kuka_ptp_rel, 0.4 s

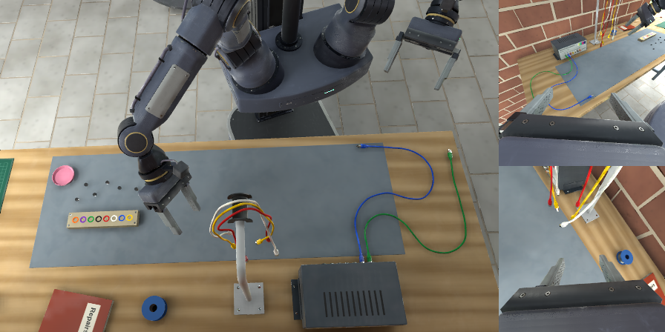R joints -15 29 -75 93 63 59 49, 492 -469 112, 60 15 -78, 63 -70 35, 66. L joints -8 -18 -8 130 38 36 92, 373 137 208, 56 -62 -54, -79 -60 -13, 110. Torso joints 440. Base. Camera 789 -389 939, -41 11 -91, 33 94 -3

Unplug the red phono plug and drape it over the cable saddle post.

R: PTP_REL {A1 -16.48, A2 -11.31, A3 -16.75, A4 5.80, A5 -11.15, A6 0.89, A7 1.22}
R: GRIP(109.7)
L: PTP_REL {A1 0.01, A2 0.07, A3 0.01, A4 -0.09, A5 -0.01, A6 0.03, A7 0.04}
